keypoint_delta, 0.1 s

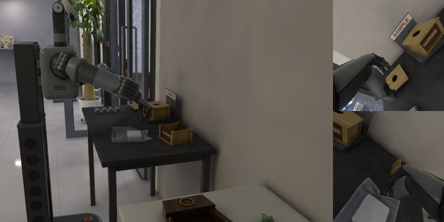R -118 540 1772, -11 99 -2, 97 11 22, 0, tips 16 42 123, 24 53 125, 6 51 124, -13 51 121. L -287 476 2252, 19 95 26, -93 25 -25, 66, tips 16 -5 123, 27 -88 125, 6 -88 124, -16 -88 121. Base. Camera 1460, 1 26 96, 100 -2 0

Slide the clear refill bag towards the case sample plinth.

R502538501502501503502500502t500503499i500498499m500500499r500500500 L500500500496501499504498501t500500500i500500500m500500500r500500500 B500500500
